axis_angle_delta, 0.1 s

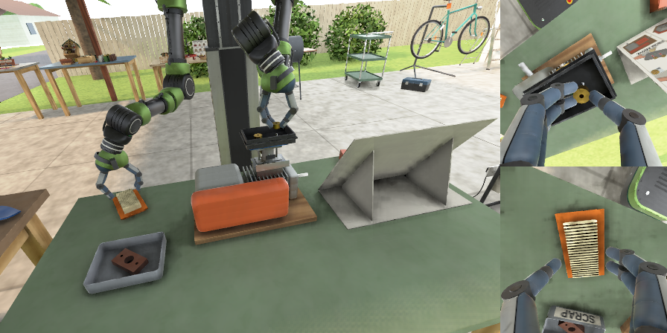R 493 -461 66, 0 1 -100, -44 90 1, 66, tips 0 -42 146, 12 41 147, -12 41 146. L 581 40 273, -1 -1 -100, 55 83 -1, 15, tips 0 16 145, 12 -17 146, -12 -16 146. Base. Camera 1223 -143 532, -85 13 -52, 18 98 -6

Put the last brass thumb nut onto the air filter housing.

right position: 0.0 0.0 0.0; thumb: 0.0 0.0 0.0; index: 0.0 0.0 0.0; middle: 0.0 0.0 0.0
left position: -0.1 0.0 -0.6; gripper: 0.1; thumb: 0.0 -1.0 -0.4; index: 0.0 1.1 -0.4; middle: 0.0 0.9 -0.3
